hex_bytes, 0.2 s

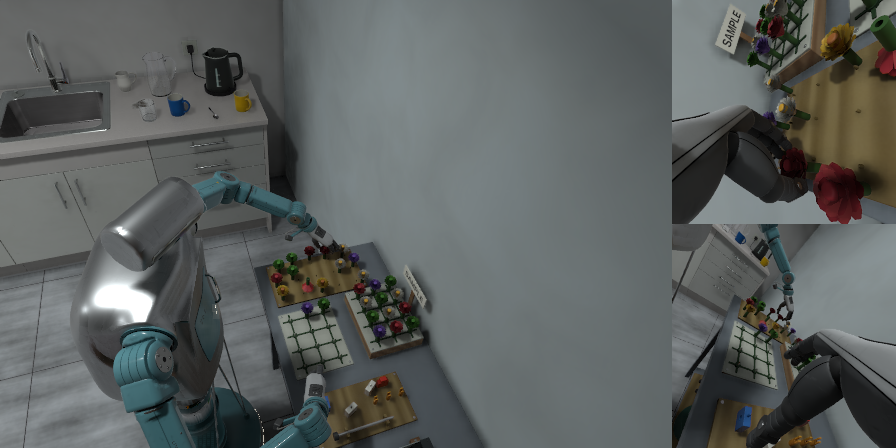R 16 1231 567, 3 97 26, 10 -26 96, 96, tips 15 -12 123, 21 106 124, 4 106 125. L 44 1360 1228, 13 95 29, -91 0 41, 40, tips 15 -17 125, 21 -72 126, 4 -71 125. Base. Camera 1424, 5 70 71, 100 -6 0

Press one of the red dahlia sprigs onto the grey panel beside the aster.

8008008008008008000008008008008008008008008008007DA80178E800800800C14800800800800800800800800800800800800
